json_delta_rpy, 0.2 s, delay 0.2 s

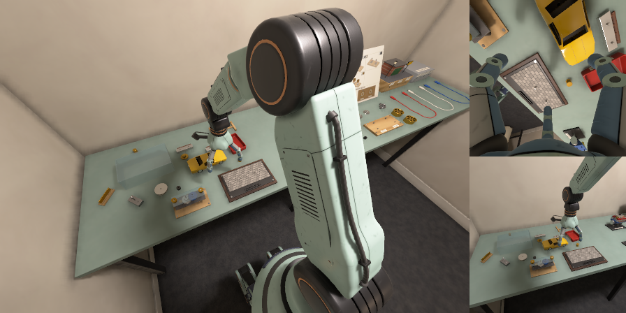R 467 48 113, 0 0 -100, 52 -85 0, 136, tips 0 -76 147, 66 38 146, -66 38 146. Base. Camera 41 180 697, 55 -25 -80, -41 -91 0

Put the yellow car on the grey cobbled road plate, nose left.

{"arm": {"position": {"x": 15.5, "y": 14.0, "z": -15.6}, "rotation": {"roll": 0.0, "pitch": -0.4, "yaw": 0.3}}}
